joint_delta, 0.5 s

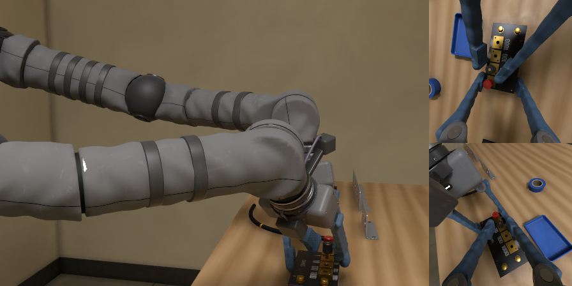R joints 63 7 -53 48 -119 64 -61, 755 49 75, 33 67 -67, 90 -44 0, 28. L joints 72 10 -68 40 -130 85 -97, 744 87 34, 18 -27 -95, -97 9 -21, 72. Camera 709 -687 342, -18 97 -14, 98 18 0

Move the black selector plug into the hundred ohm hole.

R500497501492502498495472 L493499501497500493499473
